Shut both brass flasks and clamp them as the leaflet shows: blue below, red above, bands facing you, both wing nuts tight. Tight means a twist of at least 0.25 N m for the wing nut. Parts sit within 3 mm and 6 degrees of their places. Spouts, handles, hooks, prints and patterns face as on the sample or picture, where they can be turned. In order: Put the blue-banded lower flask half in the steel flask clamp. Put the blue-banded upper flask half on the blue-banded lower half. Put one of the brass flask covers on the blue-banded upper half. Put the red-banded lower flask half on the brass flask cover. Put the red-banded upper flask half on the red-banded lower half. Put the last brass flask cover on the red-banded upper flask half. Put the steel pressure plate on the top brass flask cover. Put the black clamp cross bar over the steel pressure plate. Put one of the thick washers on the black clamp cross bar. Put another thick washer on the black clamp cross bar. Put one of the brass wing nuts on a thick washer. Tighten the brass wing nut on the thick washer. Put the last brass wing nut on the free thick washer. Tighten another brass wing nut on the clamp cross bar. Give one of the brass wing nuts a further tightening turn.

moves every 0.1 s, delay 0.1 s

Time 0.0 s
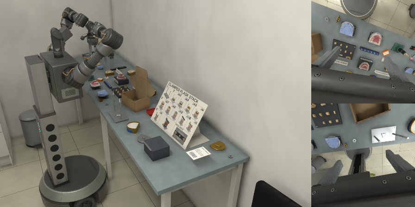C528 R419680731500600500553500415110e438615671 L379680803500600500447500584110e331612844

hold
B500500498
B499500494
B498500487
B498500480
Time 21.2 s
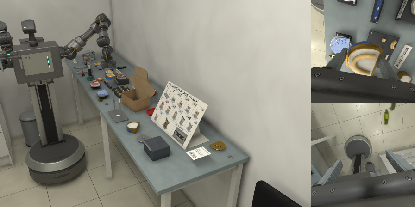C528 R256680713500600500410500456110e194615700 L409727796500600500590500544077e396626849

B562500500
B566500500
B570500500
B572500500
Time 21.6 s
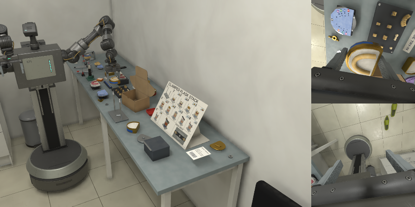C528 R267680690500600500410500456110e206615677 L420727773500600500590500544077e408626825

B572500500
B570500500
B568500501
B564500501
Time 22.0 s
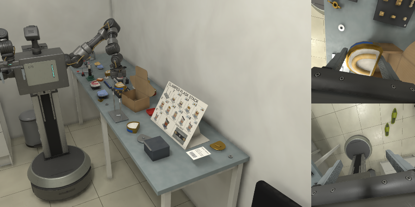C528 R281680662500600500410500456110e219615650 L434727745500600500590500544077e421626798

B559500500
B553500500
B547500500
B539500500
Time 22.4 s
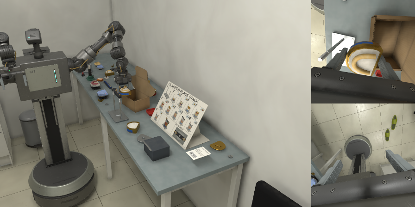C528 R293680639500600500410500456110e230615627 L445727723500600500590500544077e432626776

B531500500
B521500500
B512500500
hold
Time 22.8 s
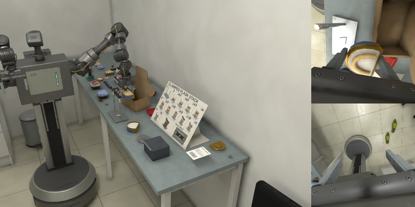C528 R299680627500600500410500456110e237615614 L451728710500600500590500544077e438626763

hold
hold
hold
hold
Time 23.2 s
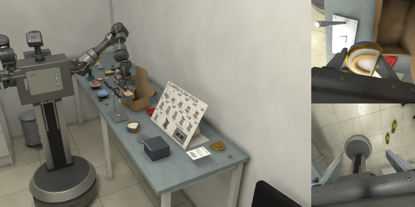C528 R299680627500600500410500456110e237615614 L451727710500600500590500544077e439626763

L491503495
L481509490
L470515485
L464520481
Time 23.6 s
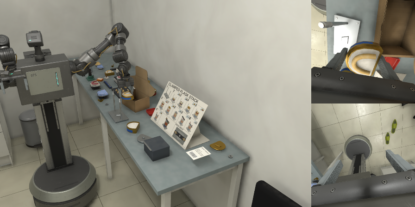C528 R299680626500600500410500456110e237615614 L448729708500600500590500544077e440626760

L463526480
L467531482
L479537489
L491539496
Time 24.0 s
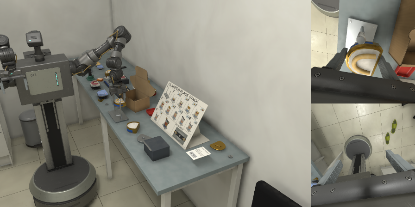C528 R299680626500600500410500456110e237615614 L434740701500600501590500544077e445629746

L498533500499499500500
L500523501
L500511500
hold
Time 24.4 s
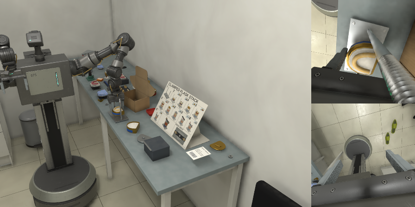C528 R299680626500600500410500456110e237615614 L432754700500600500589500545065e451639737

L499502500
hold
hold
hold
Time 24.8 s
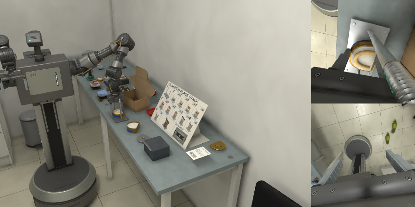C528 R299680626500600500410500456110e237615614 L432754700500600500589500545062e452639737

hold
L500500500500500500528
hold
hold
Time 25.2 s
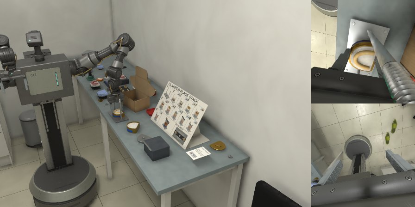C528 R299680626500600500410500456110e237615614 L432754700500600500589500545062e452639737

hold
hold
hold
hold
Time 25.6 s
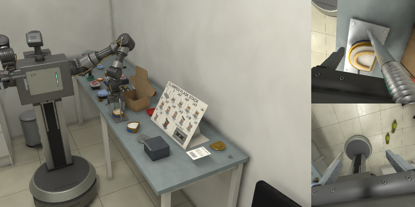C528 R299680626500600500410500456110e237615614 L432754700500600500589500545090e452639737

L501500499
L502501499
L501503499
L500505500
L500506500
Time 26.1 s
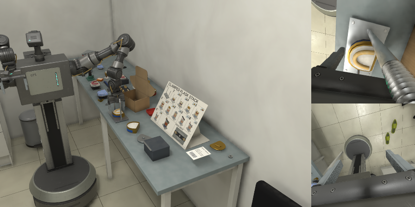C528 R299680626500600500410500456110e237615614 L432755699500600500589500545090e452640737

L500506500
L500506500
L500505500
L499505500
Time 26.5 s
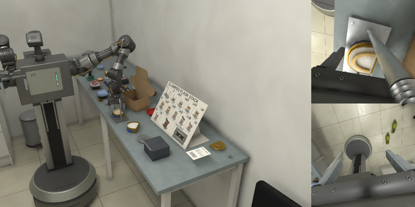C528 R299680626500600500410500456110e237615614 L433758699500600500589500545090e453641735

L499505500
L500504500
hold
L500500501
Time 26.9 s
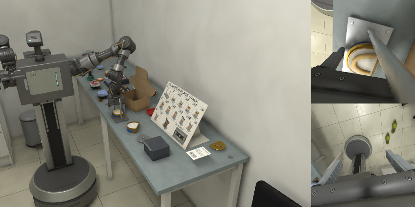C528 R299680626500600500410500456110e237615614 L433759699500600500589500545090e454643734

hold
hold
L500500500500500501472
hold
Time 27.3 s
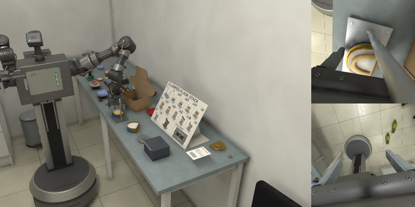C528 R299680626500600500410500456110e237615614 L433759700500600500589500545090e454643735

hold
hold
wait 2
L500497500
L500493500
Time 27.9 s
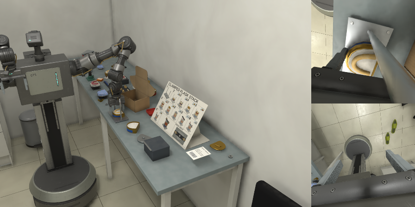C528 R299680626500600500410500456110e237615614 L432759700499600500589501545077e454643735

L500491500
L500493500500500499500
hold
hold
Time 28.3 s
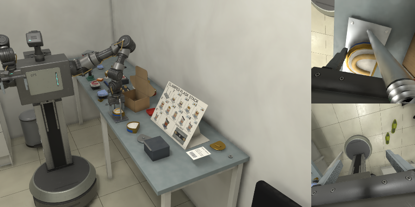C528 R299680627500600500410500456110e237615614 L433757700500600500589500545077e453642736

hold
L499501500
L498503501
L499505500
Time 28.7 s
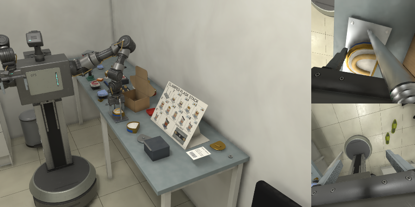C528 R299680626500600500410500456110e237615614 L432758700500600500589500545077e453642735

L500504500
L500502500
L500499500
hold
hold
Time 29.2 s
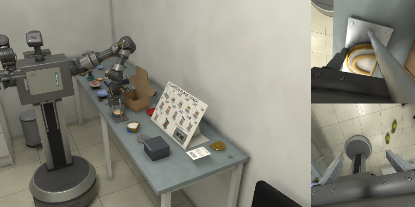C528 R299680626500600500410500456110e237615614 L432759700499600500589501545077e454643735

L500501500500500499513
hold
hold
hold
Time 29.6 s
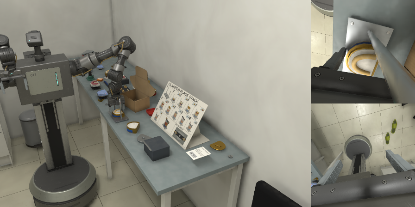C528 R299680627500600500410500456110e237615614 L432759700500600500589500545090e454643734

L500498500
L499486501
L499473501
L500458500500501500500
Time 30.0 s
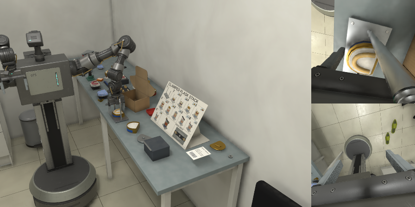C528 R299680626500600500410500456110e237615614 L432756700500600500589500545090e453642735

L501449498500502500505
L506451492500508500500
L511461487501515500500
L516472483501519500500
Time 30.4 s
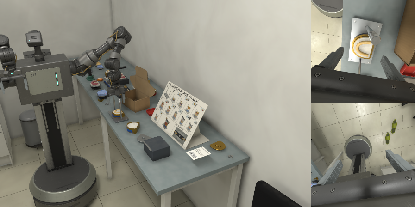C528 R299680627500600500410500456110e237615614 L434737698500600499592500538095e445629744

L516481482501518500500
L513487485500515500500
L509492489500511500500
L505495494500507500500
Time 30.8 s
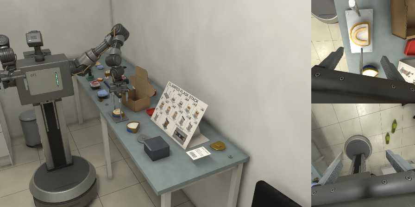C528 R299680626500600500410500456110e237615614 L439730691500600500599500516095e441624742

hold
hold
hold
B505500500
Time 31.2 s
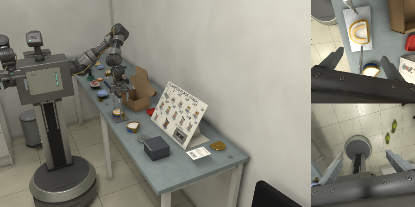C528 R299680626500600500410500456110e237615614 L440729690500600501599500512095e441623741

B517500500
B532500500
L502502496 B543500500
B543500499
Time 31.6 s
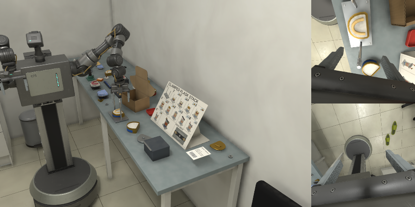C528 R302679620501600499410500456110e240615608 L444729683500600500599500512095e444623736

B533500499
B517500500
hold
hold
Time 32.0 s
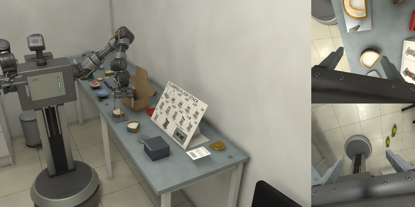C528 R309680606500600501410500456110e246615595 L450730670500600501599500512095e450623723

hold
hold
hold
hold
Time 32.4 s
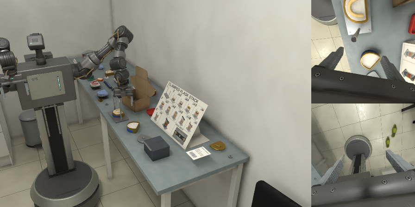C528 R308680608500600500410500456110e246615596 L449729672500600500599500512095e450623723

hold
hold
hold
hold
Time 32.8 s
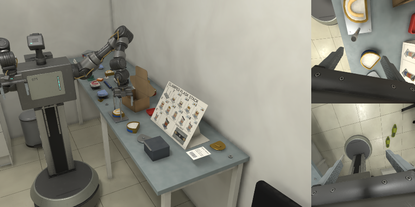C528 R307680609500600500410500456110e246615595 L449729672500600500599500512095e450623723

L506504493500504500500
L511507488500508500500
L516511482500511500500
L520514477500514500500
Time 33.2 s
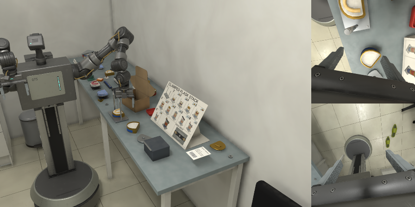C528 R308680608500600500410500456110e246615595 L452731669500600500600500505095e451624721

L524517473500516500500
L524519473500517500500e513521475
L519525478499514500500
L513531485499510500500
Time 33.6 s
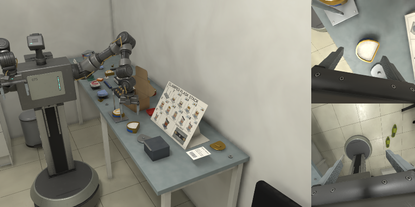C528 R308680608500600500410500456110e246615595 L461738658500600501598501483095e454630709

L507529493
L503521497
L500511500
L499503500
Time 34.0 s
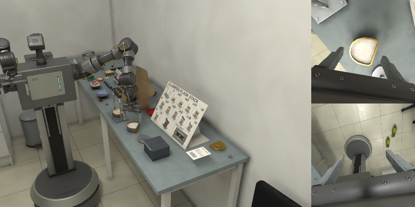C528 R308680608500600500410500456110e246615596 L464749656500600501597501477095e458637703

hold
hold
hold
L500511500
